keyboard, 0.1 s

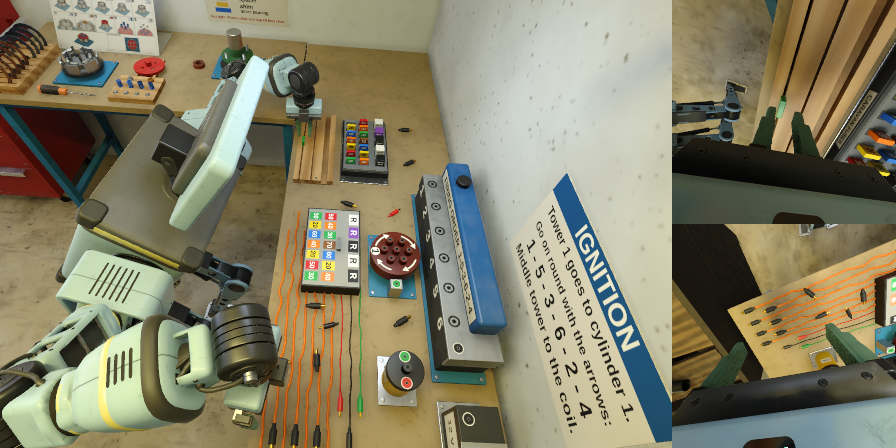R -81 643 138, 0 100 0, 17 0 99, 110. L -55 842 983, 0 100 0, 100 0 1, 24. Base. Camera 912, 5 81 58, 100 -6 0

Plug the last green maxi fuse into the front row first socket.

L> a1 f1
